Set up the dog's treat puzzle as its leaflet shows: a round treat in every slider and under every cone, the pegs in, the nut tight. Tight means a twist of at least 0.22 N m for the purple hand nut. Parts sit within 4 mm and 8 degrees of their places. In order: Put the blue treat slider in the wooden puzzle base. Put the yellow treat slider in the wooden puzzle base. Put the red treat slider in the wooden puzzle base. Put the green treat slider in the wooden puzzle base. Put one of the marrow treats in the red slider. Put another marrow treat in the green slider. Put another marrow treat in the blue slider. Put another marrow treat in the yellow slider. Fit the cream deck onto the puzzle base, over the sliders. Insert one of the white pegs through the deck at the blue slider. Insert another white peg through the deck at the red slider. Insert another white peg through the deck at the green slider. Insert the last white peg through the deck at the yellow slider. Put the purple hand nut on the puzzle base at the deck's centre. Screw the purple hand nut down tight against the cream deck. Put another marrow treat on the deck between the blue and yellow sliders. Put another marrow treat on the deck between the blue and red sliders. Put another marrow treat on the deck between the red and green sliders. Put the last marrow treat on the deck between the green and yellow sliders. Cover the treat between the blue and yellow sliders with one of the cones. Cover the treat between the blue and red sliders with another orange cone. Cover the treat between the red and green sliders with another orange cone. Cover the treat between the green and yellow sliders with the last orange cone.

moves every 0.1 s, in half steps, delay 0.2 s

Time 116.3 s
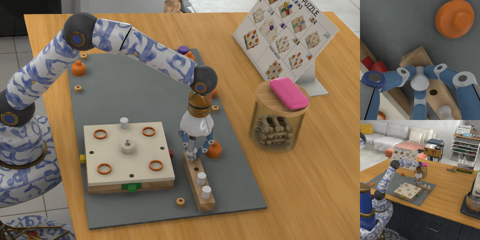C540 R534773541501600499569499428014t500486646i512507646m486508646e455693558

R496460500t500509496i489494494m512493494
R480452502
R457446507
R435462509t500509495i488493493m513492493
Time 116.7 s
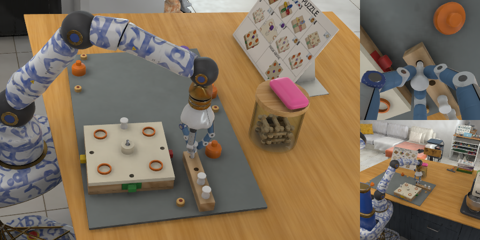C540 R533766541501600499569498428014t500486646i512507646m486508646e454692558

R423484512t500510495
R427498512t500511494i486492492m515491492
R441504512
R463510505
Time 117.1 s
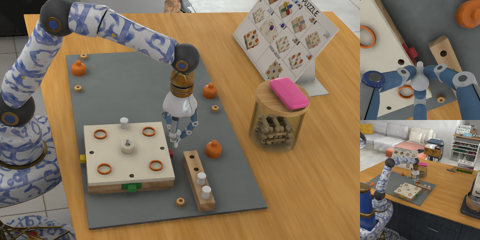C540 R519760544502600499569498428014t500486646i512507646m486508646e441684560

R484514503
hold
hold
R500500500
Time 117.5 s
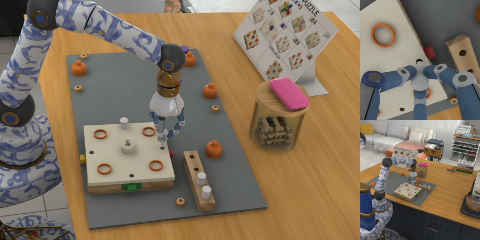C540 R512762545501600499569498428014t500486646i512507646m486508646e433681560

hold
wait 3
R498502500496502502500
R498506500
R500508502
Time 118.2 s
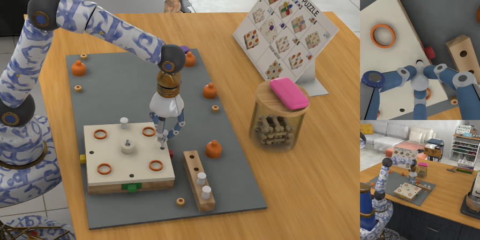C540 R512762545501600499569498428014t500486646i512507646m486508646e434681560

R500510500
R500512500
R500512500
R500510500
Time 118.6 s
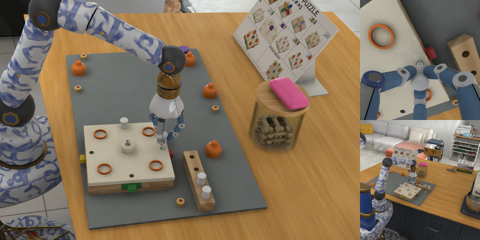C540 R512764545500600497568498427014t500486646i512507646m486508646e434681561

R500510500
R500510500
R500510500
R500512500
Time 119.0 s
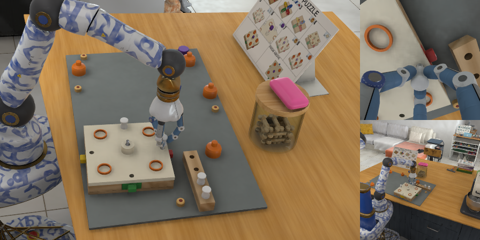C540 R512766545500600497568498427014t500486646i512507646m486508646e435682561

R500512500
R500510500
R500508500
R500506500
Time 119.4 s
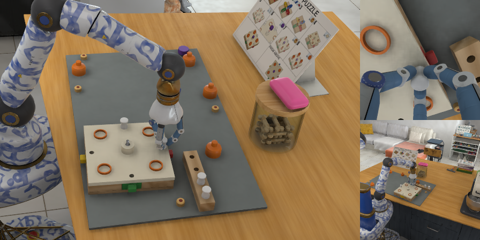C540 R512769545500600497568498427014t500486646i512507646m486508646e436682561

hold
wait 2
Rt500505498i493496497m507496497
R500500500t500499500i500500501m500500501
Ri501500500m499500500
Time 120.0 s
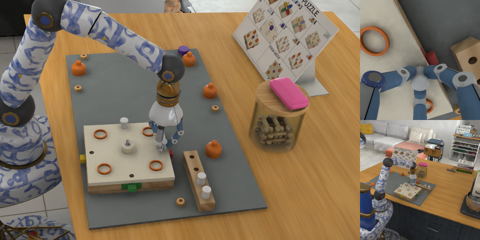C540 R512770545500600497569498427014t500486646i512507646m486508646e436682561

Rt500499499i501501499m499501499
R500502500t500498499i502501499m498501499
R500498500t500497500i503502500m497502500
R500486500t500491500i509505500m492505500
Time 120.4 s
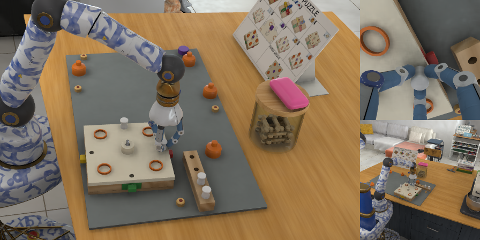C540 R512770545500600497568498427018t500484646i514508646m484509646e436682561

R502470498t500489501i510506501m492505501
R509452491
R522446478
R542462455500504500500
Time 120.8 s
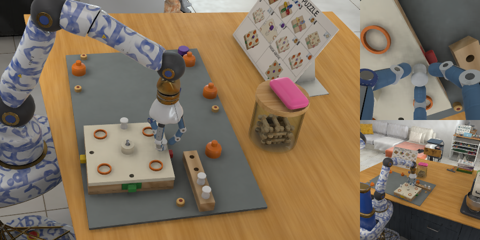C540 R512767545500600497569498427034t500475646i521512646m478513646e435682561

R561484436502506500500
R570498427502506500500
R572502425502504498500
R565504431502504498500
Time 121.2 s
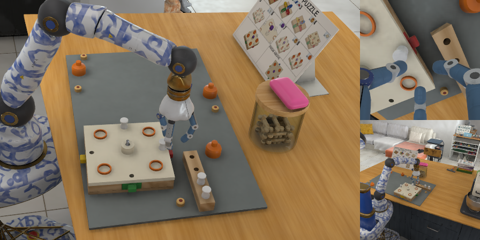C540 R520759536500600498567498426041t500471646i525514647m475515647e442685558

R559508438500504498500
R546520451500504498500
R533530464
R519528481
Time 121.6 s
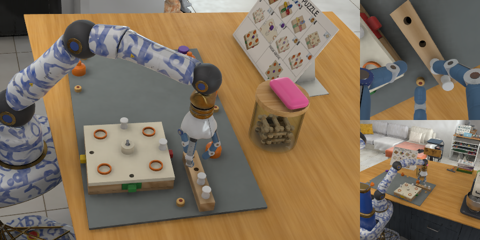C540 R534759522500600499565499424042t500471646i525514647m475515647e458695551

R509522493
hold
hold
R500500500
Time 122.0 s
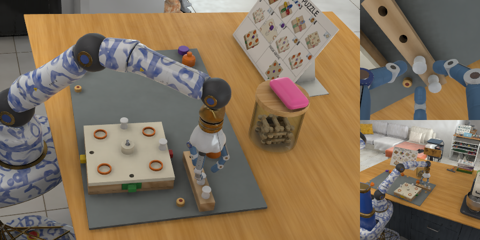C540 R539765517501600499564499423042t500471646i525514647m475515647e463701548

hold
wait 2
R500510500t500505500i495497500m505497500e498500494
R500522500
R498530500500502500500t500505500i495497500m505497500
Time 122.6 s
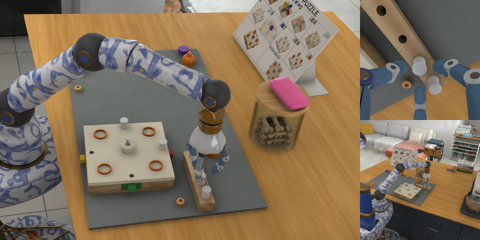C540 R539766517501600499564499423042t500471646i525514647m475515647e463700548

R500532500t500505500i495497500m505497500
R500524500t500504500i495497500m505497500
R500516500t500505500i495497500m505497500
Rt500505500i495497499m505497499
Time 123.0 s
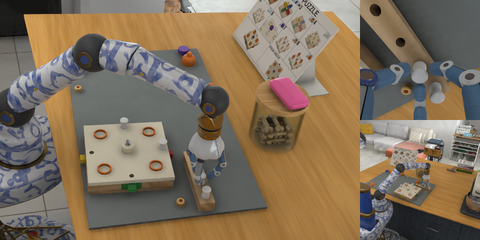C540 R539771517501600499563499422029t500477646i519511647m481511647e463701547

Rt500505500i495497499m505497499
Rt500505500i495497500m505497500
R500500500t500502499i497498499m503498499
Rt500507496i491494494m509494494
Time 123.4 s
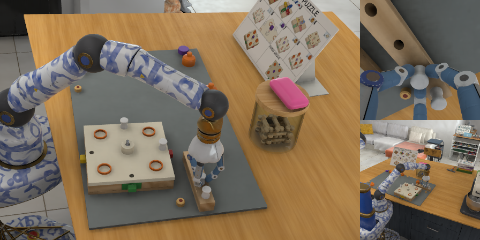C540 R539773517501600499563499422017t500483647i514508647m486508647e463701547

Rt500511494i485491490m515491490
Rt500513493i484491490m516491490
Ri485492491
R500498500t500512494
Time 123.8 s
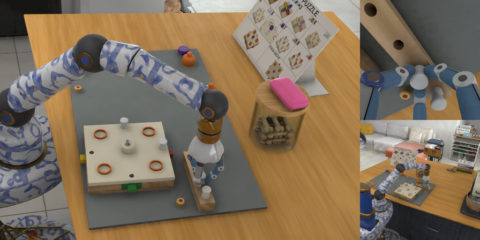C540 R539774517501600499563499422014t500484646i513507646m488507646e463701547

R500488500m515491491
R500476500i485491491
R500464500
R496456500
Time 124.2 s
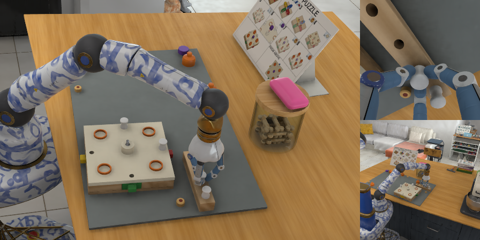C540 R539772517501600499563499423014t500484646i512507646m488507646e463701547

R474446498
R448440498
R420458498500500502500
R402482497
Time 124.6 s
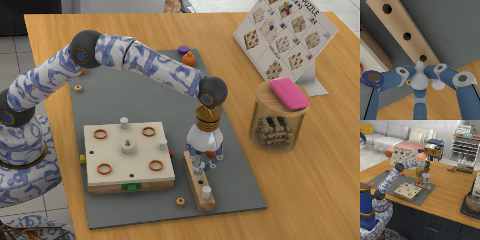C540 R535762516501600499563499422014t500484646i512507646m488507646e461698548

R394494496
R392498496
R396500496
R402502497
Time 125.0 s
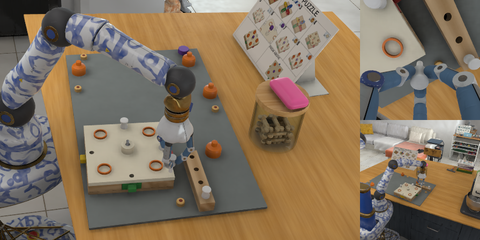C540 R515758516501600499563498422014t500484646i512507646m488507646e444686551

R418506498
R438512497
R464518499
R484520499
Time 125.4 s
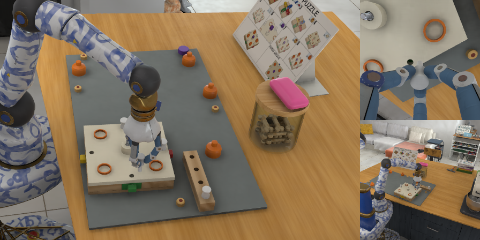C540 R495759515501600499563499422014t500484646i512507646m488507646e427679554

R496512500
hold
hold
R500500500
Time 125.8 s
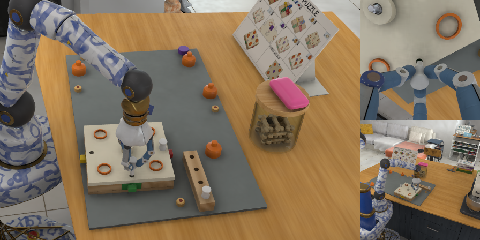C540 R492762515500600499563499422014t500484646i512507646m488507646e424679555

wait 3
R500502500
R500506500500498502500
R500508500
R500510500500500500500
R498510500
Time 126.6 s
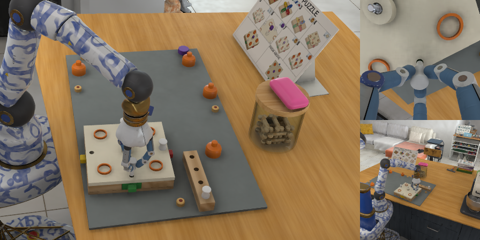C540 R492763515499600499564500423014t500484646i512507646m488507646e424679555

R498510500
R500512500
R500512500
R500512500
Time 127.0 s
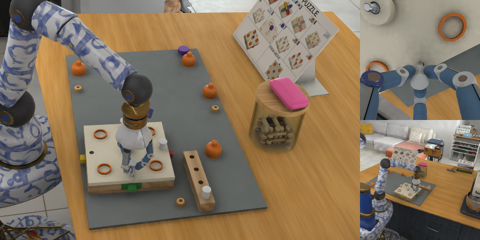C540 R492765515500600499564500423014t500484646i512507646m488507646e425679555

R500510500
R500510500
R500510500
R500512500
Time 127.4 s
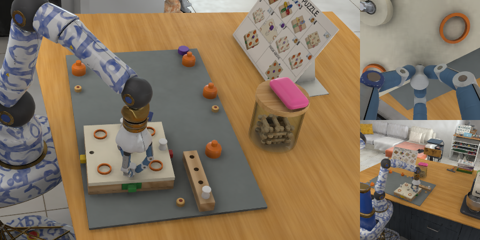C540 R492768515500600499564500423014t500484646i512507646m488507646e425679554

R500510500
hold
hold
R500500500t500511495i487491492m514491492
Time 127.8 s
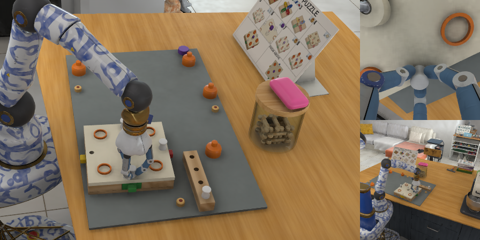C540 R492770515500600499564500423014t500484646i512507646m488507646e426679554

Rt500505498i493495497m507496497
R500502500t500499500i499500500m500500501
Ri501501500m499501500
Rt500499499m499501499
Rt500498499i502501499m498501499
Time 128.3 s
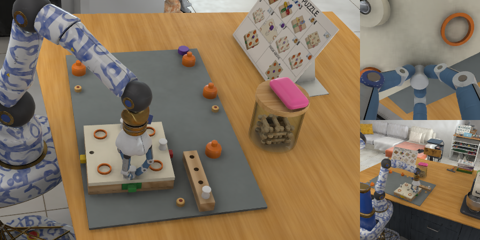C540 R492770515500600499564500423016t500483646i513507647m487508647e426679554

R500498500t500497500i503502500m497501500
R500482500t500491500i510506500m491505500
R504464498t500491501i510506501m490506501
R529454494
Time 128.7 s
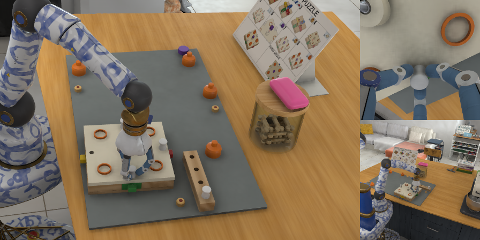C540 R492770515500600499564500423022t500480646i516509646m484509646e426679554

R557456488500498500500m496502500
R586474482t500498500
R604490478500498500500t500499500
R614500477
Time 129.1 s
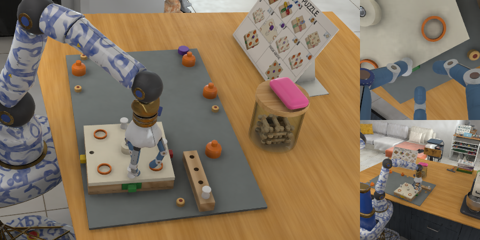C540 R500761513500600499564500423041t500472647i525514647m475514647e429680554

R614502477500498498500
R610502476
R606504478500496498500
R590514483
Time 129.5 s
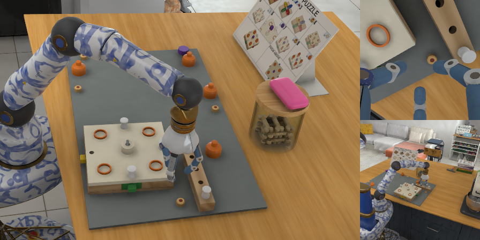C540 R523760508499600499565500424042t500471647i525515647m475514646e450690548

R567524485
R539526491
R518524495
R506512500
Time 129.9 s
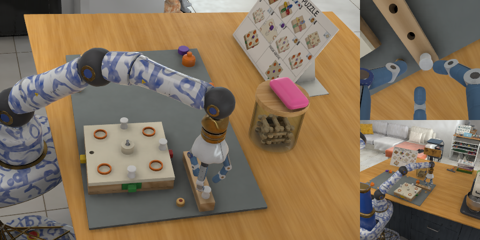C540 R540763505499600499566500425042t500471647i525515647m475514646e467706541

R502506500
R500502500500500498500
hold
R500498500
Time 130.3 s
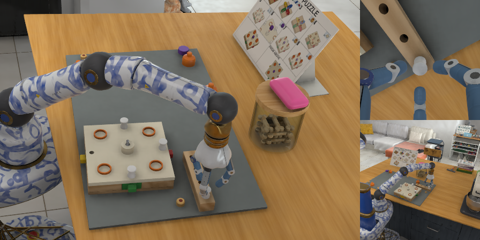C540 R541766504500600499566500425042t500471647i525515647m475514646e469709540

R500500500t500503500i497498500m502499500
R500510500t500505500i495497500m504498500
R500520500t500505500
R500528502t500505500i495497500m504498500
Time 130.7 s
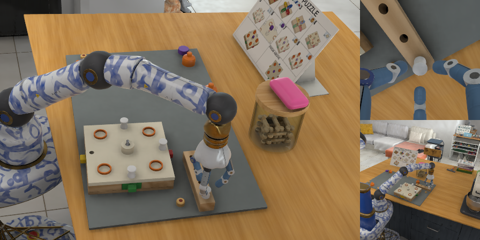C540 R541766504500600499566499425039t500473647i524514647m476514646e468708540

R500530502t500505500i495497500m504498500
R500524500t500505500i495497500m504498500
R500516500t500505500i495497500m504498500
Rt500505500i495497500m504497500
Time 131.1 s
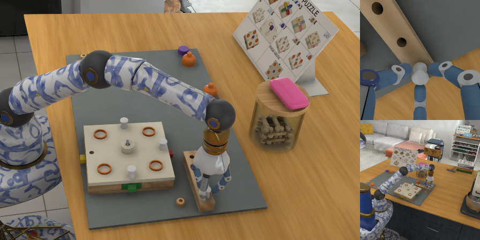C540 R542772505500600499566499425027t500479647i518510647m481511646e468708541

Rt500505500i495497499m504497500
R500500500498500500500t500505500i495497499m504497500
Rt500499500i499499499m504498500
Rt500505497i493495496m506497497
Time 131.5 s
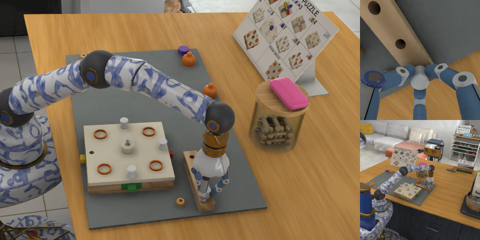C540 R542773505500600499566499425017t500484647i513508647m485509647e468708541

Rt500510495i487492493m511494493
Ri487492493m511494493
hold
R500498498
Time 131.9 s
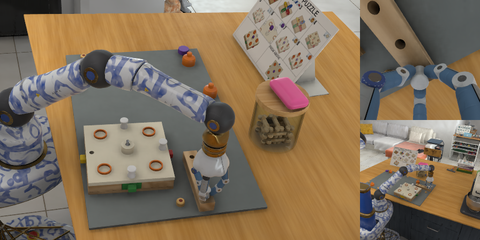C540 R542773505500600499566499425015t500485646i512507647m486508646e468708541

R500488498
R500474500
R500460500
R496452502
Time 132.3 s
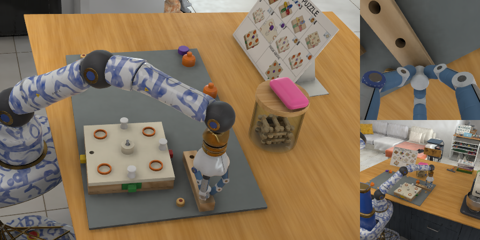C540 R542772504500600499566499425014t500485646i512507647m486508646e468708541

R475442510
R448436520
R421452530t500510495m511494494
R405476537t500511494i486491491m512493493
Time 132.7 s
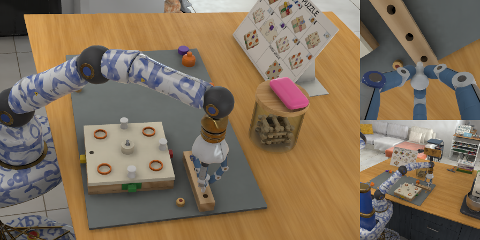C540 R538761506501600499566498425014t500485646i512507647m486508646e466705542

R397492540t500513494i484490491m514492492
R395498540t500513494i484489490m515491492
R395500540
R392498542
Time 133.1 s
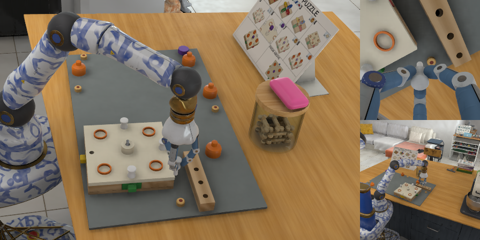C540 R518756514501600498566498425014t500485646i512507647m486508646e447688550

R394498542
R395500540
R395500540
R397500540
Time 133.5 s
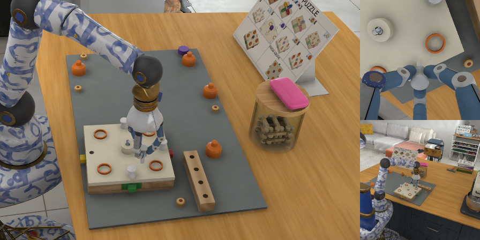C540 R496756523502600498566498425014t500485646i512507647m486508646e425679556

R401500541
R405502537
R421512530
R442522522e451508516
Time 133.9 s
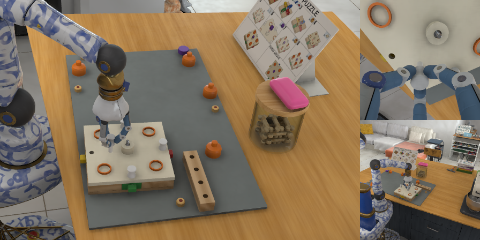C540 R474756531502600499566498425014t500485646i512507647m486508646e401677560

R469526512
R488522505
R498514502t500509496i489492494m510494495
R500504500
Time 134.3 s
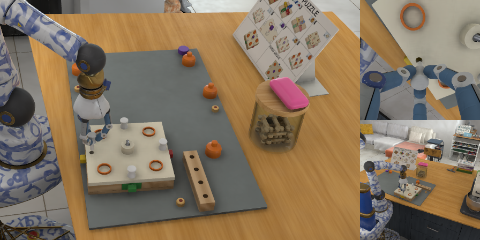C540 R463761535501600499566498425014t500485646i512507647m486508646e389678564

hold
hold
R500500500
hold
R500502500502498500500
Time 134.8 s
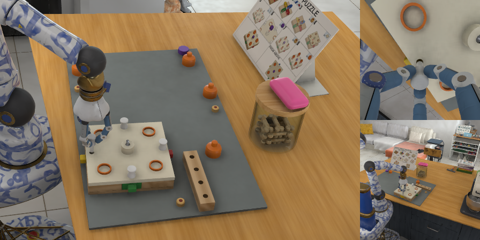C540 R463762535501600499566499425014t500485647i512507647m486508646e389678563

R500506500
R502510500
R500510500
R500510498
R500510498
